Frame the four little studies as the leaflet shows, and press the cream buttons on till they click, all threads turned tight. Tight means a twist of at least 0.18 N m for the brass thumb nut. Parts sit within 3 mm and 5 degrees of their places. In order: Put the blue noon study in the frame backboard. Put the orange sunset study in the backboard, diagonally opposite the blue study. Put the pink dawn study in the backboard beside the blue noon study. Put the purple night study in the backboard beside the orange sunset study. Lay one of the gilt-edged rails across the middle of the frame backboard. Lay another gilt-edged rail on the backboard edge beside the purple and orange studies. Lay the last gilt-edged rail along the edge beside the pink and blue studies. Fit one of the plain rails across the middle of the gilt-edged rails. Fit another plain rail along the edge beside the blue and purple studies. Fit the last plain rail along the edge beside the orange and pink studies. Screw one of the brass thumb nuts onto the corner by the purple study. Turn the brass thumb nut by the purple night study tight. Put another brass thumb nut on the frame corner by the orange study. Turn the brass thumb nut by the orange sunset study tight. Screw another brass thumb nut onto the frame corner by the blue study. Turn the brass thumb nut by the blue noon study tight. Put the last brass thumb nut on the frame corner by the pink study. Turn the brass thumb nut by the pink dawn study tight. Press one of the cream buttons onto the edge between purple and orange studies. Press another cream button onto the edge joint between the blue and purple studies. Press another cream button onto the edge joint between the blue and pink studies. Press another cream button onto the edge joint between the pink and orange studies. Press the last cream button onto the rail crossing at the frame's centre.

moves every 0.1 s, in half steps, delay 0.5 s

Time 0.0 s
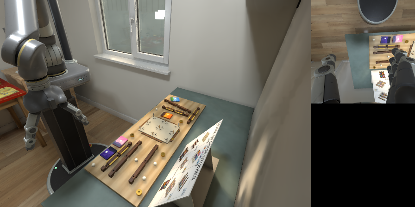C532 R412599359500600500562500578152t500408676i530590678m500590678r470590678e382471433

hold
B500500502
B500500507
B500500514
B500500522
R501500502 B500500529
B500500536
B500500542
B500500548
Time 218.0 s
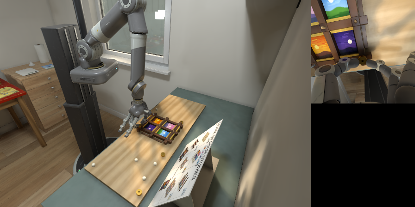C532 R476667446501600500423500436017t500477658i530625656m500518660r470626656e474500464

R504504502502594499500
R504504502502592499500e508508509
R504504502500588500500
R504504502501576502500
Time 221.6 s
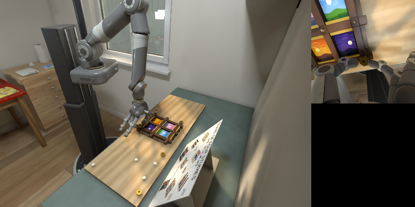C532 R477667446500600499432500426024t500476658i530625657m500523660r470625657e477501469

R499500498502398499500e481496466
R500500500500394500500
R498500501500392500500
R500500500500392500500
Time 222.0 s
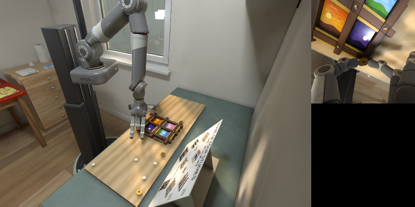C532 R477667447500600500502500400024t500476658i530625657m500522660r470625657e475501466

R499500498500392500500
R500500500500392500500
R500500500500394500500
R500500500500394500500
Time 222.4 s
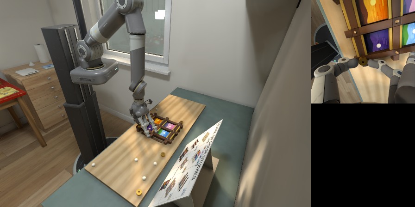C532 R477667446500600500573500432023t500476658i530625657m500522660r470625657e471500459

R500500500500394500500
R498500501500392500500
R499500498498392501500
R499498498498394501500
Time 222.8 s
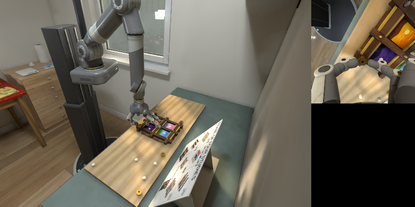C532 R477667446500600500600500509023t500476658i530625657m500522660r470625657e468499454

R500498500500392500500
R500500500500392500500
R499500498500392500500
R500500500500394500500
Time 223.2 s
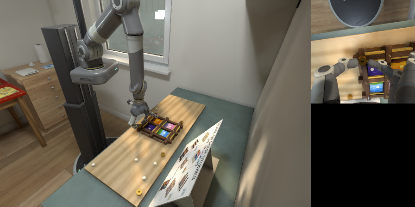C532 R477667446500600500560500580023t500476658i530625657m500522660r470625657e468499453

R500500500500400500500
R500500500500416500500
R500500500500438500500
R500500500500468500500
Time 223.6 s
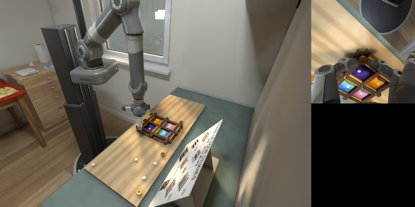C532 R477667446500600500481500598023t500476658i530625657m500522660r470625657e467499453

hold
hold
Rt500505500m500495500
hold
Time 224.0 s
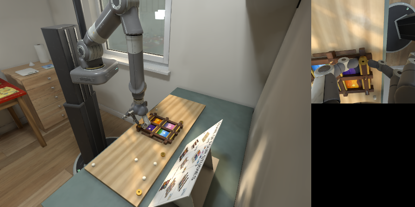C532 R477667446500600500422500562023t500476658i530625657m500522660r470625657e467499452

Rm500495500
Rt500500499m500498499
Rt500505496i500497502m500488494r500497503
Rt500511493i500494505m500480488r500494506
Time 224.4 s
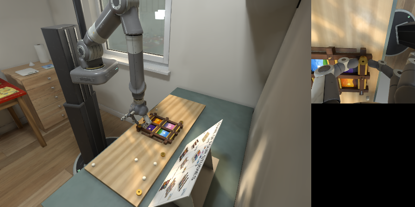C532 R477667446500600500417500555023t500476658i530625657m500522660r470625657e467499452

Rt500515491i500493506m500475485r500492507
Ri500492506r500491508
Rt500516491i500492506m500474485r500491507
Ri500492506r500492505
Ri500492505r500494504
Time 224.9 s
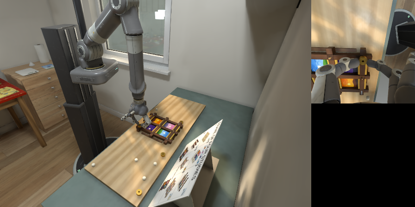C532 R477667446500600500417500555018t500478658i530624658m500519660r470625657e467499452

Ri500511491m500474484r500508494
Ri500512491r500513491
Ri500513490
Ri500508493r500506495
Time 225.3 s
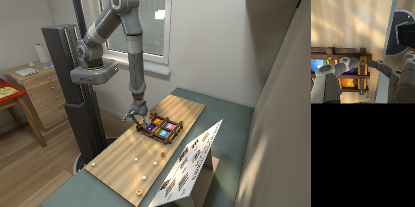C532 R477667446500600500417500555017t500478658i530614665m500519660r470614666e467499452

Rr500505495
Rr500505495
Ri500501499r500505495
hold
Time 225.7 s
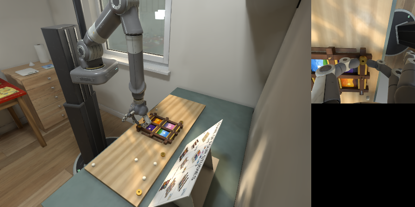C532 R477667446500600500417500555017t500479658i530619662m500519661r470617664e467499452

hold
hold
R503500500500528500500
R503500500500560500500
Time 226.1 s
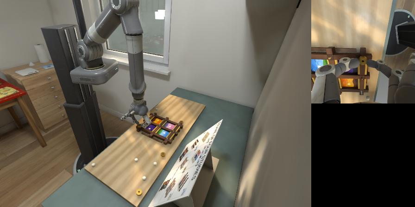C532 R477667446500600500417500555017t500479658i530626655m500519661r470622659e467499452

R502500499500584500500
R502500499500600500500
R502500499500608500500
R500500500500610500500
R500500500500610500500
R500500500500608500500
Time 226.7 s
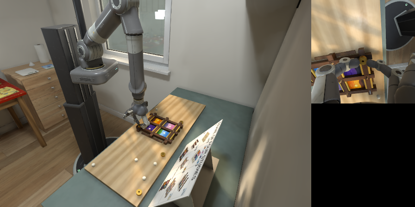C532 R477667446500600500437500578017t500479658i530626655m500519661r470623659e467499452

R500500500500608500500
R500500500502608499500
R500500500502608499500
R500500500500608500500
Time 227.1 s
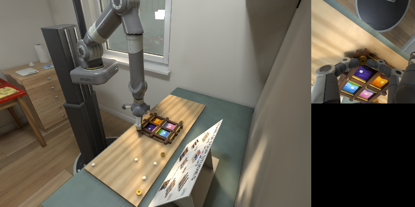C532 R477667446500600500514500599017t500479658i530626655m500519661r470623659e468499453

R501500502500606500500
R501500502500606500500
R500500500500606500500
R501500502500608500500
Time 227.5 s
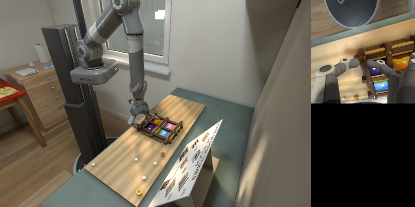C532 R477667446500600500583500555017t500479659i530626655m500519661r470623659e468499453

R501500502499608498500
R501500502499608498500e505500506
R501500502500608500500e519502528
R501500502500608500500e527504543
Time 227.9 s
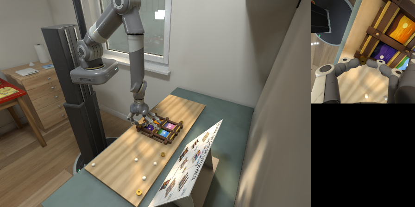C532 R477667446499600500597501476017t500479659i530626655m500519661r470623659e469499455

R501500502500604500500
R501500502500602500500
R501500502500602500500
R501500502500600500500
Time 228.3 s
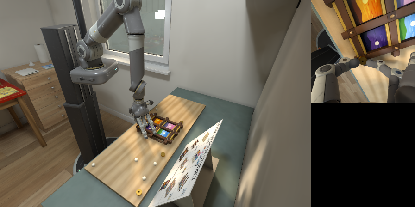C532 R477667446500600500547500412017t500479659i530626655m500519661r470623659e470499456

R501500502498598501500
R501500502498598501500
R501500502500596500500
R501500502500594500500e517512538
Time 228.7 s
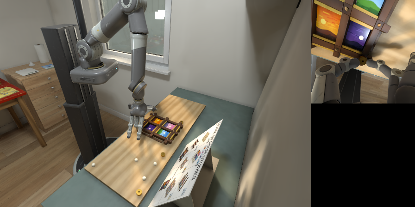C532 R477667446500600501468501405017t500479659i530626655m500519661r470623659e475501464

R501500502500592500500
R503500500500594500500
R503500500500594500500
R503500500500594500500
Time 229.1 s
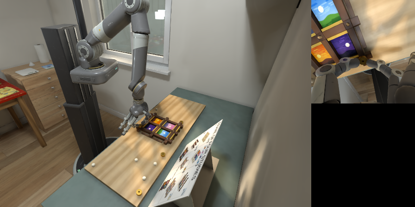C532 R477667446500600500411500454017t500479659i530626655m500519661r470623659e477502470

R503500500500594500500
R501500502501586502500
R503500500501574502500
R503500500500548500500
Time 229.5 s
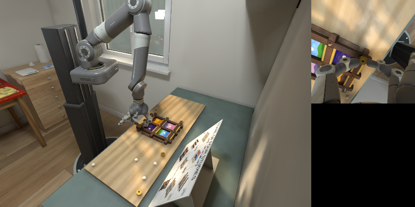C532 R477667446501600500403501524017t500479659i530626655m500519661r470623659e480503475

R501500502500518500500
hold
R501500502500498500500
hold
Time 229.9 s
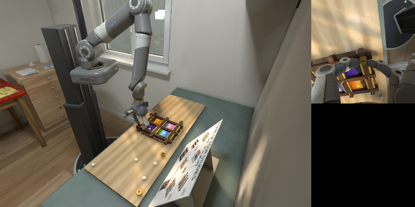C532 R477667446500600500440500580017t500479659i530626655m500519661r470623659e481504478

hold
Rt500515491m500475485r500505495
Rt500507496m500487494r500502498
Rt500499500m500499500r500500501
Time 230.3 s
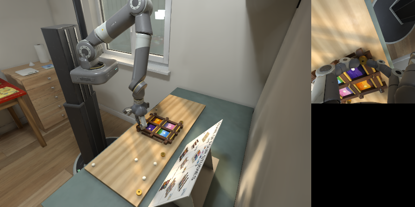C532 R477667446500600500453500589017t500479659i530626655m500519661r470623659e482504479

Rt500498500m500502500
Rt500497500m500503500r500501499
Rt500496500m500504500
Rt500497500r500502498
Rt500499499i500499501r500503497
Rm500500499
Rr500505496
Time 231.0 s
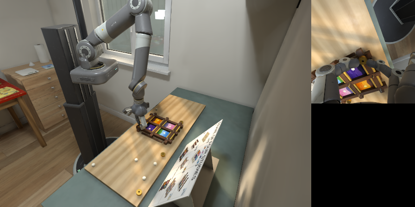C532 R477667446500600499454500589018t500478659i530626655m500519661r470621660e482504479

Ri500499501
R500500500500482500500
R500500500500456500500
R500500500500432500500e493494480
R500500500500416500500
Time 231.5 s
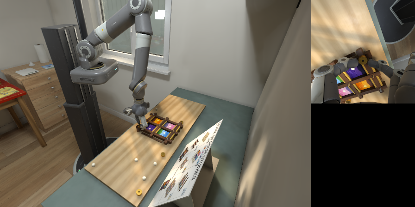C532 R477667446500600500453500588024t500475658i530626656m500522661r470620661e482504479

R500500497500408500500
R500500500500404500500e491496484
R500500500500404500500t500501500
R499500498500406500500
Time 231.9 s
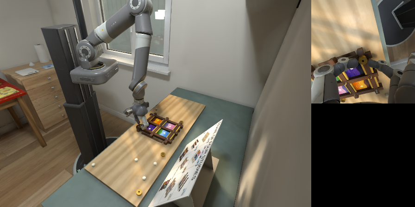C532 R477667446500600500439500580024t500475658i530625657m500522660r470625657e481504479

R500500500500406500500
R500500500500406500500
R500498500500404500500e490494482
R500498500500404500500
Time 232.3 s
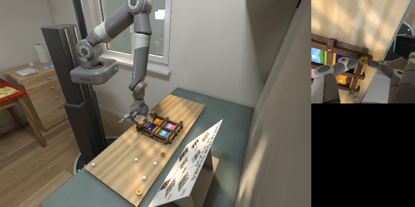C532 R477667446500600499403500523024t500475658i530625657m500522660r470625657e480503475

R499500498500404500500
R498502501500402500500
R500500500500402500500e490496480
R500500500501400502500
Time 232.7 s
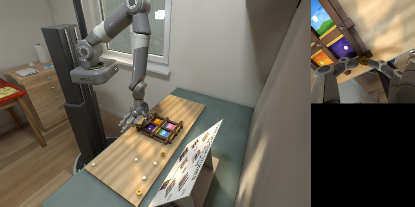C532 R477667446500600500412500453023t500476658i530625657m500522660r470625657e479502472

R500500500500400500500
R498500501500398500500
R497498500500394500500
R500500500500392500500
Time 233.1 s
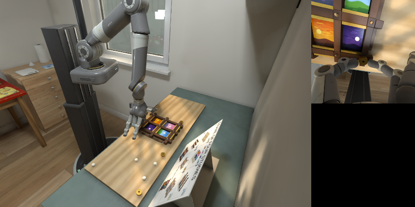C532 R477667446500600500467500406023t500476658i530625657m500522660r470625657e477501469

R500500500500392500500
R500500500501392502500
R498500501501392502500
R498502501500392500500
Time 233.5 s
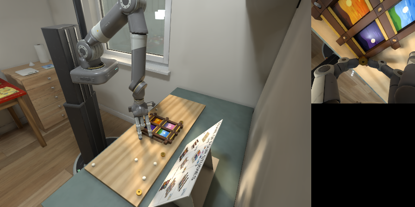C532 R477667446500600500542500409023t500476658i530625657m500522660r470625657e473500462

R499500498500392500500
R499500498500394500500
R501500502500394500500
R501500502500392500500
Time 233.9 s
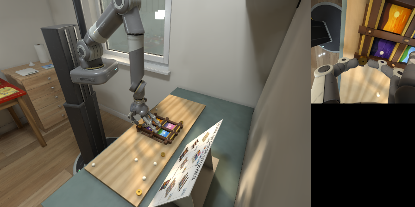C532 R477667446500600500596500471023t500476658i530625657m500522660r470625657e469499455

R499500498500392500500
R499500498500394500500
R500500500500394500500
R500500500500392500500
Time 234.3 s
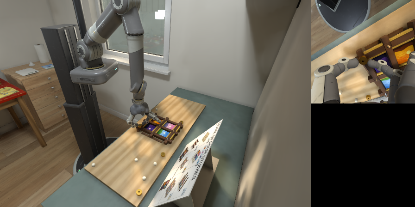C532 R477667446500600500586500552023t500476658i530625657m500522660r470625657e468499453

R500500500498392501500
R500500500498396501500
R501500502500410500500
R500500500500430500500
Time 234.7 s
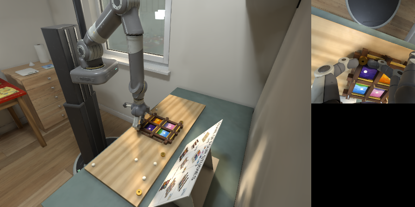C532 R477667446500600500519500598023t500476658i530625657m500522660r470625657e467499452

R499500498500460500500
R500500500500486500500
hold
hold
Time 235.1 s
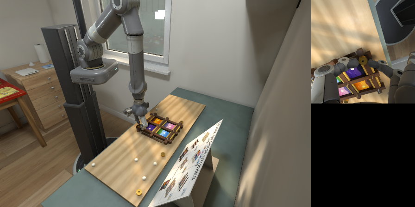C532 R477667446500600500440500580023t500476658i530625657m500522660r470625657e468500453

Rt500503500m500497500
Rt500504500m500495500
Rt500504500m500495500
Rt500504500m500499500
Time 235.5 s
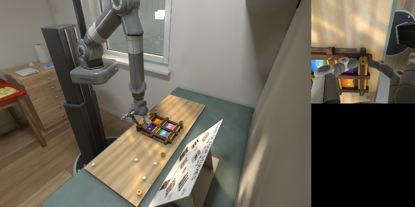C532 R477667446500600500416500555023t500476658i530625657m500522660r470625657e467500452

Rt500503498i500498502m500492496r500497502
Rt500509494i500494505m500483490r500494505
Rt500514491i500493506m500474484r500493506
Ri500493506m500475485r500492506
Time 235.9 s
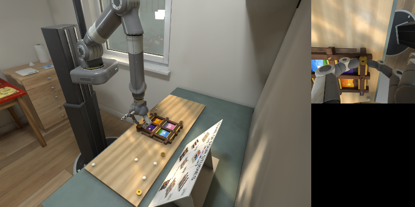C532 R477667446500600500417500555018t500478658i530625657m500520660r470625657e467500452

Rt500515491i500492506m500474484r500492506
Ri500492506r500492506
Ri500492506r500492505
Ri500507494r500507495
Rr500514490
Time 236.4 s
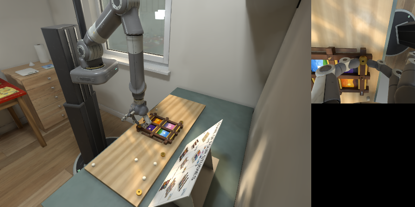C532 R477667446500600500417500555018t500479658i530620661m500520660r470620661e467499452

Ri500505496
Ri500506496r500508493
Rr500505495
Ri500505496
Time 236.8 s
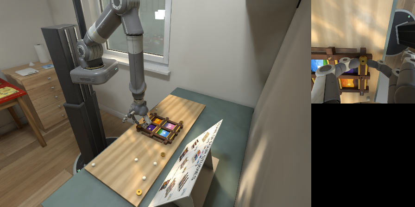C532 R477667446500600500417500555017t500479658i530611668m500519660r470610668e468499452

Ri500509492r500504496
hold
hold
hold
